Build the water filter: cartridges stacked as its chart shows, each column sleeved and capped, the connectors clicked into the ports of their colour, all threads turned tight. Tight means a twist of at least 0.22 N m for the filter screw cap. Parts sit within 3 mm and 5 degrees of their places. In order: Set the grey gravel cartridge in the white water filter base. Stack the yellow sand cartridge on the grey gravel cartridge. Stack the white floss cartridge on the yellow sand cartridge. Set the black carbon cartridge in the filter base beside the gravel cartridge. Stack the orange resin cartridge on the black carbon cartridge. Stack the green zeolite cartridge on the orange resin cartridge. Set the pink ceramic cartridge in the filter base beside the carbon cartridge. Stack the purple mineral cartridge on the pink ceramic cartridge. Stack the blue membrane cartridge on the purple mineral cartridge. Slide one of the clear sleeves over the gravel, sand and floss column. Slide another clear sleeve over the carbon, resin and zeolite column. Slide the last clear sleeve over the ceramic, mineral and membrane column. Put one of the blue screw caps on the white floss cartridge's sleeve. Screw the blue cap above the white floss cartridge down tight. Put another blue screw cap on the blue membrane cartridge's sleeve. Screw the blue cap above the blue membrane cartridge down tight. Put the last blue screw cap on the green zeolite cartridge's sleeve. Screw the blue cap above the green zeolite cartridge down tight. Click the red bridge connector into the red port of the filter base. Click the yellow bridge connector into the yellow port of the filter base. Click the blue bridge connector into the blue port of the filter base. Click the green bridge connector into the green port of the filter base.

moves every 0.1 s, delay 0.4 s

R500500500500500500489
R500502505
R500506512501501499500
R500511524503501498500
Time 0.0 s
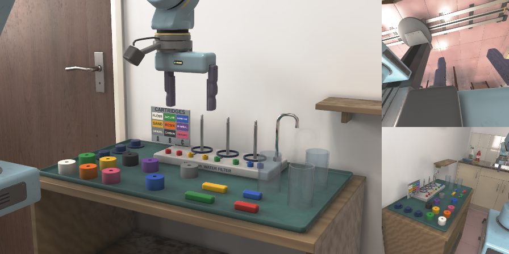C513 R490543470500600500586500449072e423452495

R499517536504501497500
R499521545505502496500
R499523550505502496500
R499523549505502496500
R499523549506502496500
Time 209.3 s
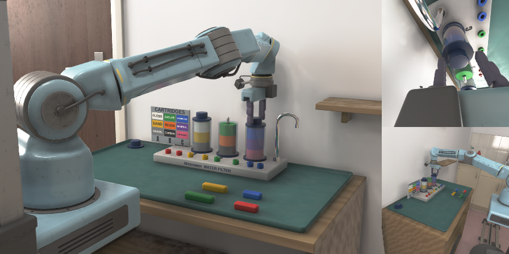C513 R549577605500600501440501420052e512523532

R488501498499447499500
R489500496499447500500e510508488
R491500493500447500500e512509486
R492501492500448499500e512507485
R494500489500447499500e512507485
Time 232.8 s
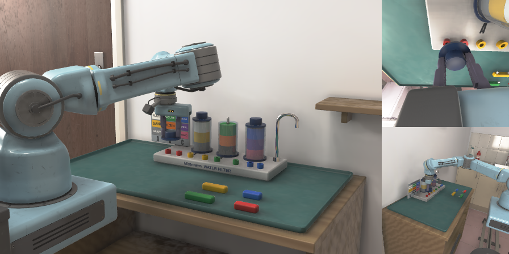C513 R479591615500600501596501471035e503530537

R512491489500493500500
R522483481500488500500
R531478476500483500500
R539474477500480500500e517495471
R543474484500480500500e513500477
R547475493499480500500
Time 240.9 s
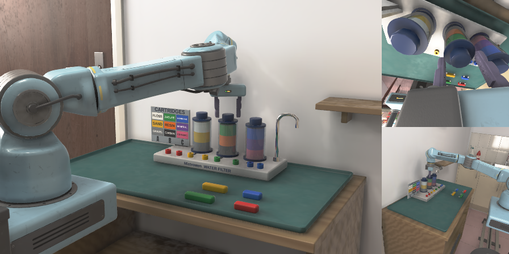C513 R519576612501600500600499509052e506530532

R503501502500502500500
R500501502500508500500
R499500503500517500500
R499500504500529500500
R499500506500542501500
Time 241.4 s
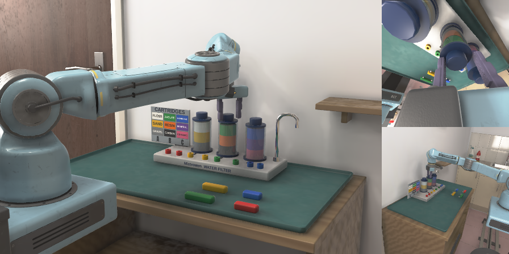C513 R521578610500600500593500538044e508535530

R500500507500550501494e493491509
R502500508500553501500
R503500507500554501500
R505500506501554501500
R506500505501553501500
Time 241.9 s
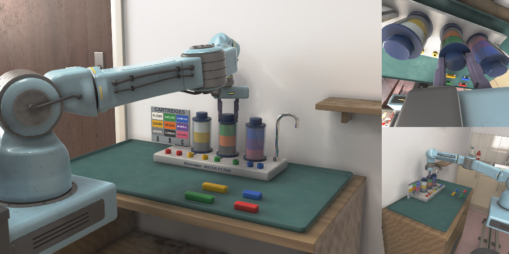C513 R522578613500600500599500488035e506531532

R506500503501552501500
R507500502501553501500
R507500500501552501500e497497504
R507500499501552501500
R507500497501553500500
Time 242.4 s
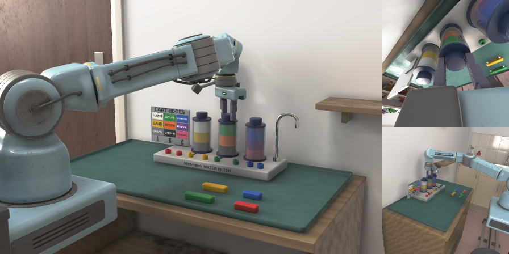C513 R524578616501600500544499410035e501526537

R506500496501548500500
R504500496501537500500
R502500497501523500500
R500500499501510500500
hold
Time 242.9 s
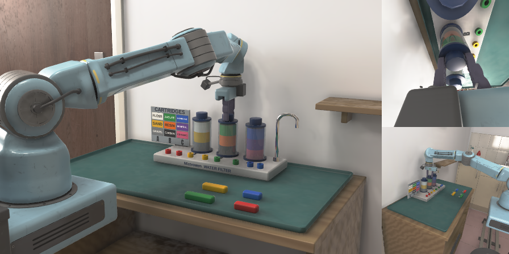C513 R528578615500600499450499413035e499523540

hold
R499500500501499500517
hold
hold
hold
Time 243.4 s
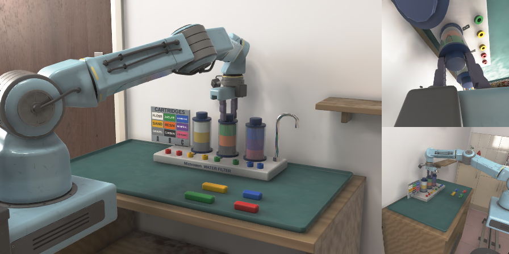C513 R529578614500600499427499432035e499521539

R499499500
R501498501
R502496503500497500500
R502497505500488500500
R499498507500477500500
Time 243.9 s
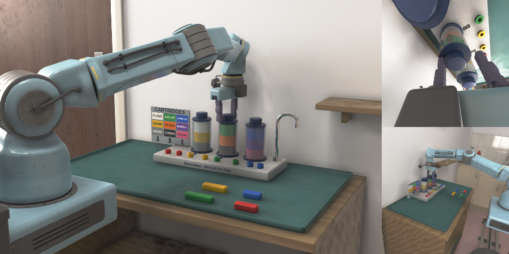C513 R529578614500600500427500432052e499521539

R495499507500464499500
R491499505500453499500
R489500503500448500500
R489501502499447500500
R489501499499448499500
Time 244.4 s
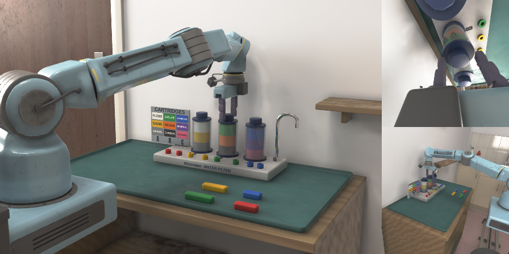C513 R529577617500600500446500416052e497523542

R488500497500447499500
R490499495500447500500e511508487
R491500493500448500500
R492501492500448500500
R494500489500447499500
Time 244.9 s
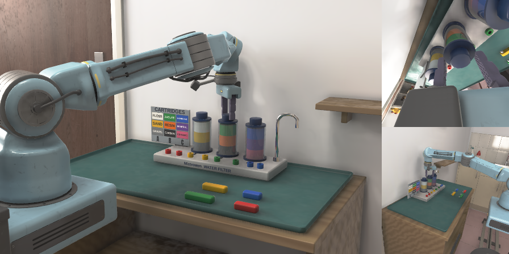C513 R524577618500600500538500408052e498525541

R496501489500447500500
R499501489500450500500e510515488
R501502491500458500500
R503503494500469499500
R505503498500484499500
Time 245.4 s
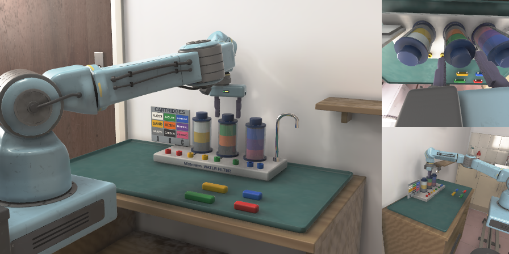C513 R519577613500600500598500481052e505528534

R506503501500495500479
R503502502500501501500
R501501501500504500500
R500500502500512500500
R499500504500522500500
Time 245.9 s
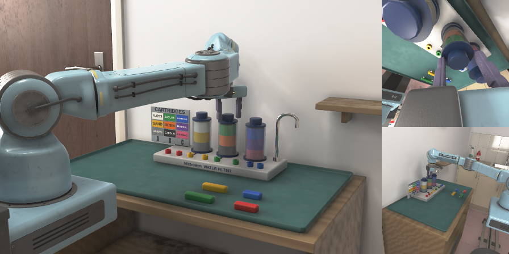C513 R521578610501600500593499538052e508534530

R499500506500536500500
R500500507500547500494e494492508
R501499508500551501500
R502499507500552501500
R504500507501552500500
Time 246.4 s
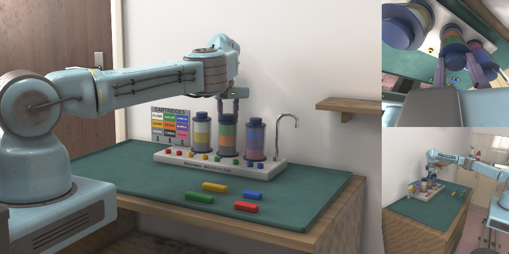C513 R522578612500600500599500514035e507533531

R505499506501553501500
R506499504501552501500
R507499503501552501500
R507499501501552501500
R508499500501553500500
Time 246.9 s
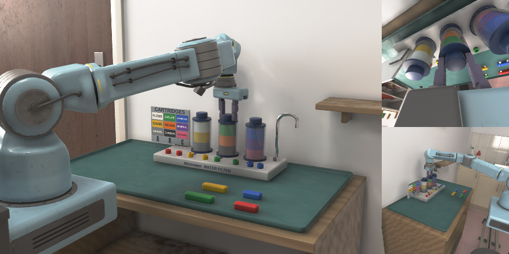C513 R523578615501600500568499427035e503527536

R507499498501552500500e499497500
R506499496501550500500e501495497
R505499496501543500500
R503499496501532500500
R501499498501517500500
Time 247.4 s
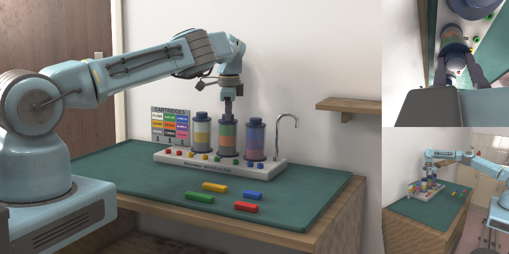C513 R527578616500600499478499403035e499523540

R500499499501506500500
hold
hold
R500500500500500500500
hold
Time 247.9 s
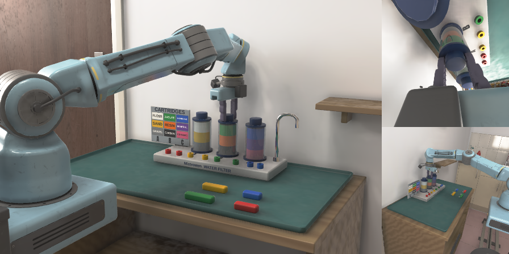C513 R529578614500600499427499431035e499521539

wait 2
R499500500500499500517
R499499500
R499499500501499499500
hold
R499498500
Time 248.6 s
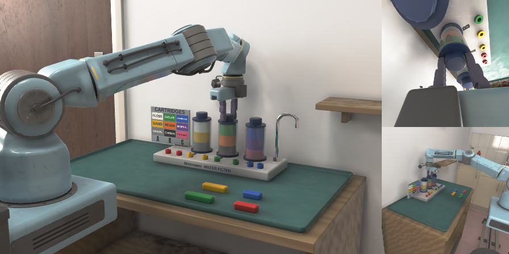C513 R529578614500600499427499432035e499521539

R501497502
R502496504500495500500
R501497505500485500500
R498499506499473500500
R494499506499460500500
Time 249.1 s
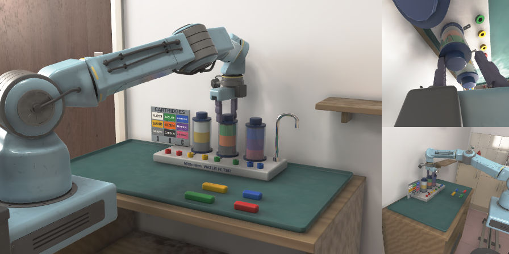C513 R529578615501600500427501431052e499521539

R491500505500451500500
R490500503500449499500
R489500501500448499500
R488500499500447500500
R489500496500447500500
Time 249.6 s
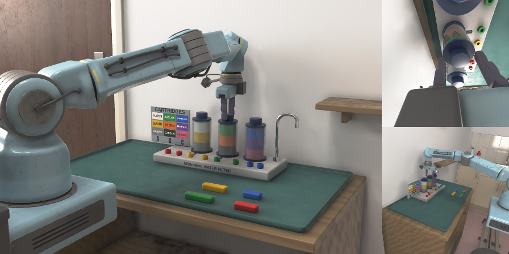C513 R528577618500600500468500405052e497523542

R490500494499447499500
R491500492499447499500e511509488
R492501491500447500500e512511486
R495501490500448500500e512513486
R497500489500448500500
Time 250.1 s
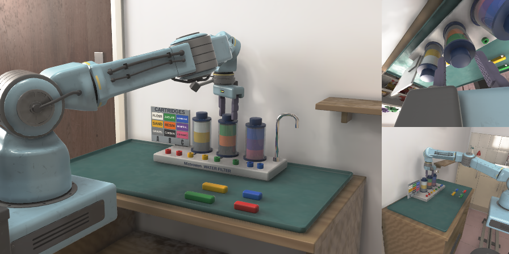C513 R522577617500600500561500420052e500525539

R499501489500451500500
R502503491500461500500
R503503495500474500500
R505503499500488500500
R505503501500497499479
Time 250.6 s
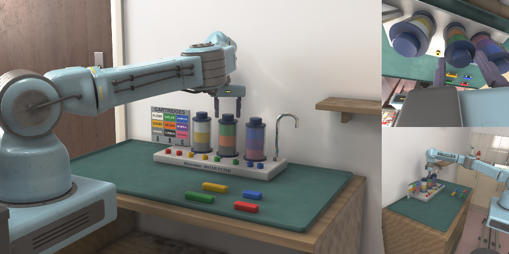C513 R519577612500600500600500506052e506530532

R503501502500501500500
R501500502500506500500
R500500503500515500500
R498500504500526500500e497497504
R499500506500540500500
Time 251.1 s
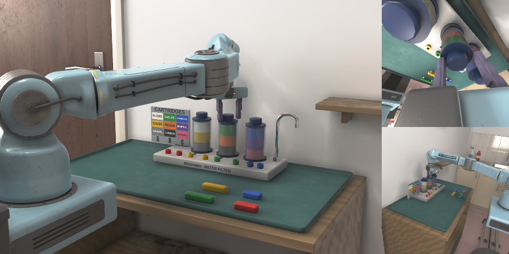C513 R521578610500600500593500537045e508534530

R500500507500550500494
R501500507500552501500
R502500507500553501500
R504500506500555501500
R505499505501553501500e493493508
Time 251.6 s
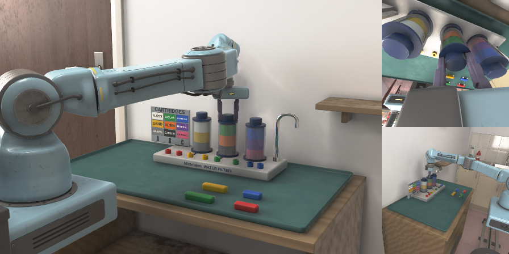C513 R522578613500600500600500491035e506532532

R506499504501553501500e494496507
R506499502501553501500
R507499501501554501500
R507499499501554501500
R506499497501553500500
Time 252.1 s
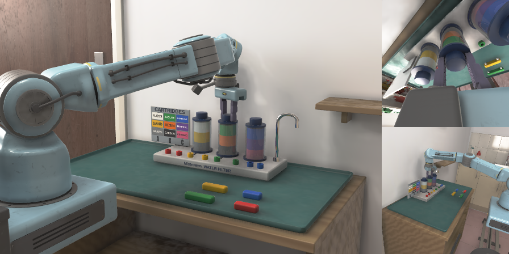C513 R524578616500600500549500413035e502526537

R505499496501549500500
R503499496501539500500
R501499497501527500500
R500499499501513500500
hold
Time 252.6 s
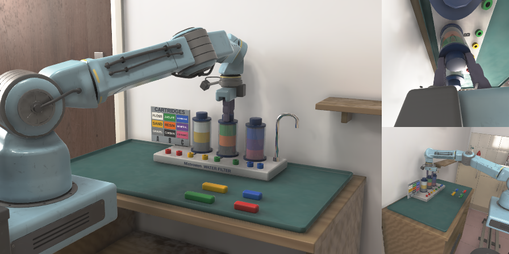C513 R528579615500600499454500411035e499522540

hold
R500500500500500500500
hold
hold
hold
R499500500500500500517
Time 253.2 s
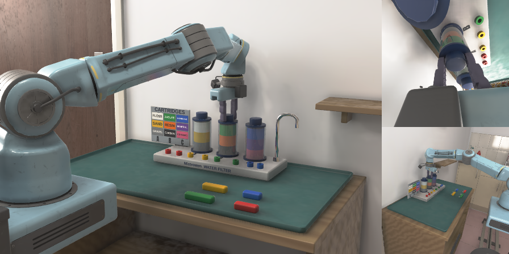C513 R529579614500600499428500431035e499520539

R499499500
R498499500501500500500
hold
R499499500
R501497502
R502496504500497500500e497507505
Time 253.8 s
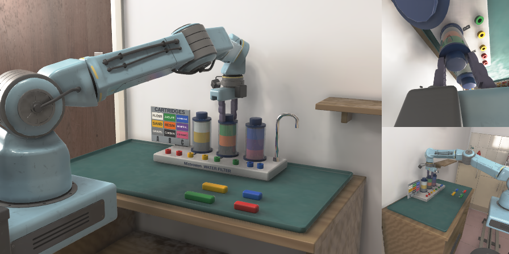C513 R529579614500600499427500431045e499521539

R501497505500487500500e498510506
R499499506500475500500e497510507
R494499506500462500500e498507506
R491500505499453500500e499507502
R490500503499448499500
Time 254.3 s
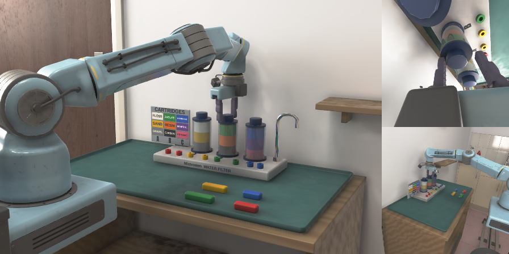C513 R530577615501600500428501430052e498521540

R489500502500447499500
R489500499500448500500
R488500497500447500500
R489500495500447500500
R491500493500448499500
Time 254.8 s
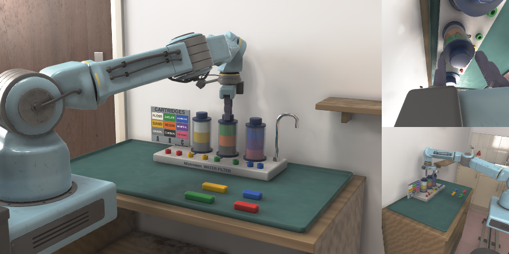C513 R526577618500600500493500400052e498525542

R493501491500448499500e512512487
R494501489500448500500
R497500489500448500500
R498500490500450499500
R501502491500459500500e507513491
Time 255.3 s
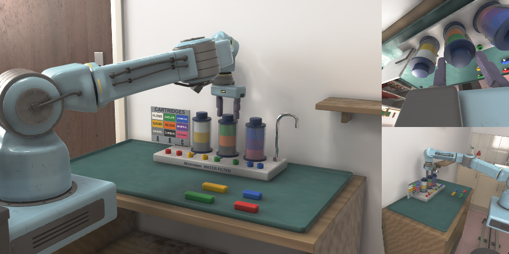C513 R521577616500600500579500439052e502527537

R503503494499470500500e503513497
R505503498500485500500
R505503501500496500478
R505502501
R501501502500504500500
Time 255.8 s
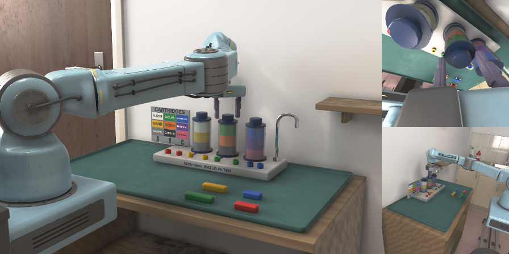C513 R519577611500600501597500525052e508534530

R500500502500513500500
R499500504500524500500
R498500506500538500500
R499500507500548500494
R501500508500552500500e492489508
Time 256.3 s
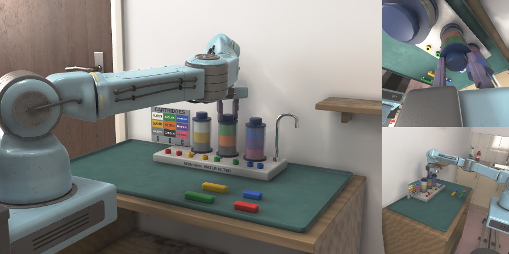C513 R522578611500600500593500536036e507536531

R502500507500554501500e492490509
R503500506501554501500e494491509
R505499505501554501500e494493508
R506499504501554501500e494493508
R506499503501553501500
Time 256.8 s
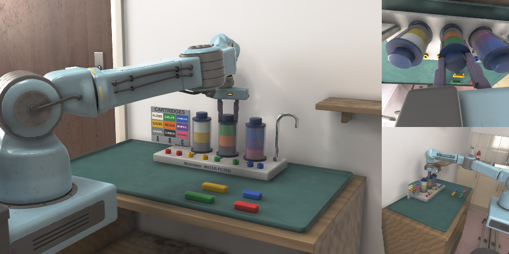C513 R522579614500600500594500467035e505531534

R506499501501553501500
R506499500501552501500
R506499498501552501500
R505499497501550500500
R504499496501542500500
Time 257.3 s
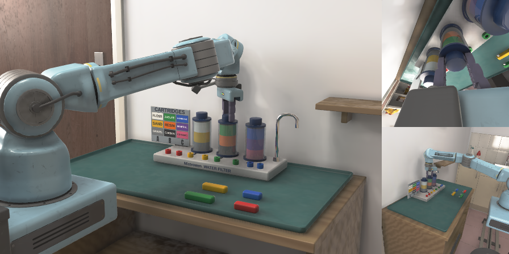C513 R525579616501600500523499403035e501526538

R502499497501530500500
R500499499501515500500
R499499500501505500500
hold
hold
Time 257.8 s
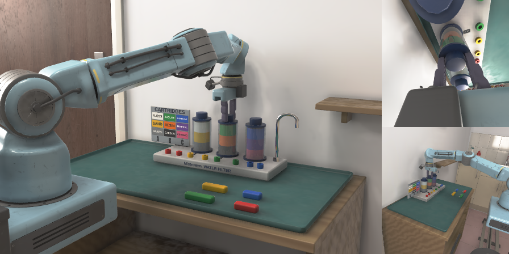C513 R529579615500600499438499422035e499522539

R500500500500500500500
hold
hold
hold
R499500500500500500517
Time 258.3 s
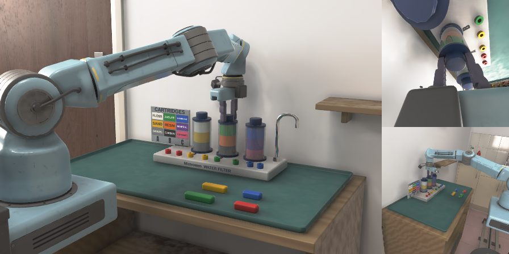C513 R529579614500600499427499431035e499522539

hold
R499499500501499500500
hold
R499499500
R500498502
R502496503500499500500
R502496505500490500500
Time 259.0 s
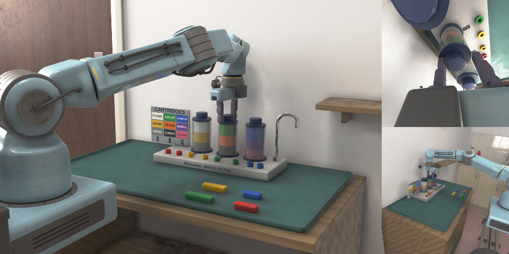C513 R529579614500600500427500431052e499522539

R500498506500478500500
R495499507500464499500
R491499506500454499500
R489500504500448500500
R489501501499448500500
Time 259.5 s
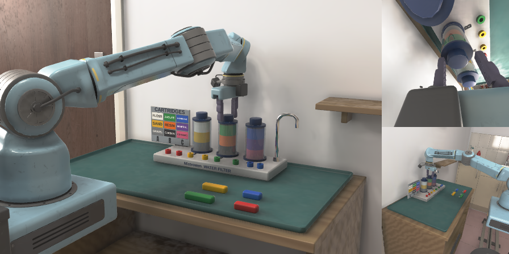C513 R530577616500600500432500427052e498522541

R489500499500448499500
R488500497500447499500
R489500495500447499500e511507490
R491501494499448500500e509509489
R493501492499448500500e510511488
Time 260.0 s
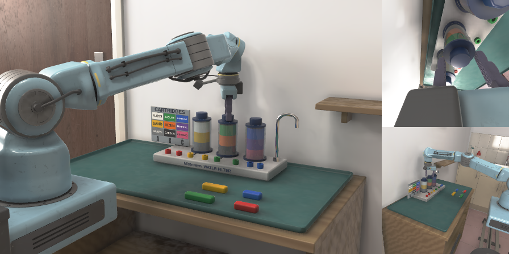C513 R526577618500600500508500400052e498525541

R494500490500448500500
R496500489500447500500
R498500489500449500500
R500502491500457500500
R503503493500468500500e505514493
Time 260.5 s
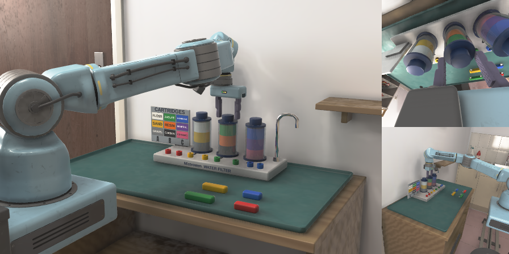C513 R520577615500600500587500451052e503529536

R505504497500483499500
R506503501500494500479
R504501502500500500500
R502501501500503500500
R500500501500511500500
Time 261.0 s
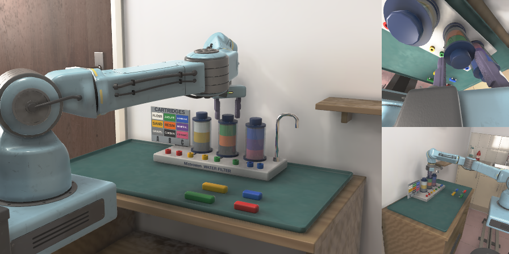C513 R520578610500600500595500533052e508534530

R499500503500521500500
R499500505500535500500
R499500507500547500494
R501500508500553501500e492489508
R502500507500553501500e492491509
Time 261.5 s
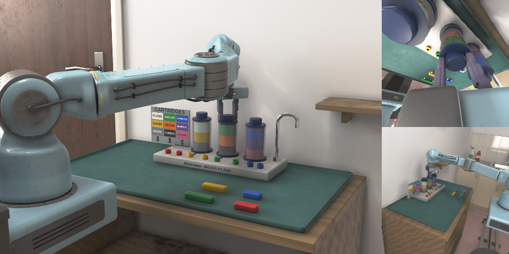C513 R521579611500600500595500531035e507535531

R503500506500553501500e492490508
R504500505501553501500e494492508
R505500504501553501500
R506500503501554501500
R506500501501553501500
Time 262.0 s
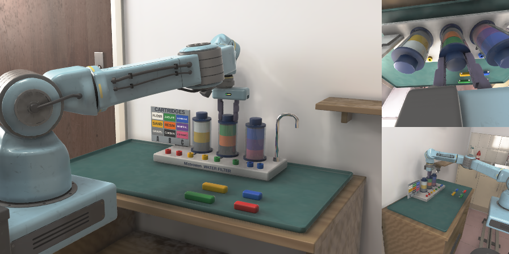C513 R522579614501600500588499452035e504529535

R507500500501553501500
R506500498501554501500
R505500497501552501500
R504500496501544501500
R502500497501533500500
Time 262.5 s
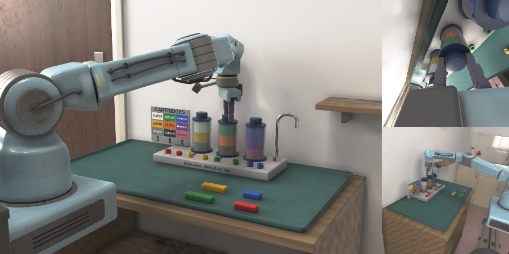C513 R526579616501600500510500400035e500525539

R500499498501519500500
hold
hold
R500500500500500500500
hold
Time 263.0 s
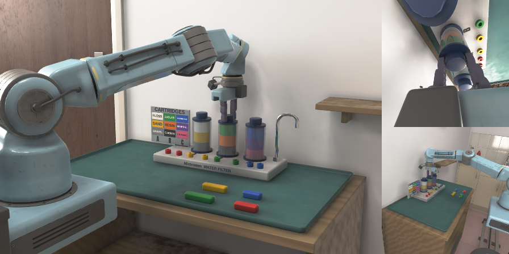C513 R529579615500600499432500427035e499521539

hold
hold
R499500500500500500517
hold
R498499500501500500500
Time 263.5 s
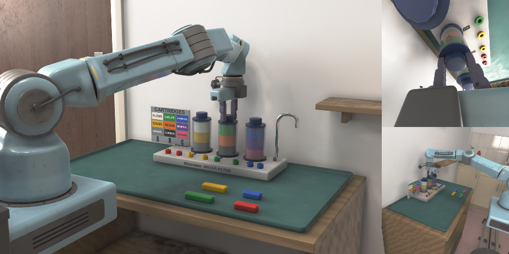C513 R529579614500600499428500431035e499521539

hold
hold
R500498501
R502497503
R502496505500492500500
